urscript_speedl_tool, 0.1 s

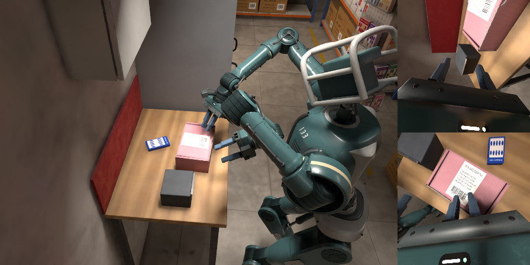R 39 856 963, -43 85 -31, -58 1 82, 20. L 93 852 806, -91 40 -11, 41 91 -6, 61. Base. Camera 988, 1 68 73, 100 -1 0

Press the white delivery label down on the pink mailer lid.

speedl(in_tool([-0.053, 0.066, -0.163, 0.00, 0.00, 0.00]), a=5) # right
rq_move(116) # right
speedl(in_tool([-0.056, -0.017, -0.014, 0.00, 0.00, 0.00]), a=5) # left
rq_move(93) # left
set_base([0.000, 0.000, 0.00])
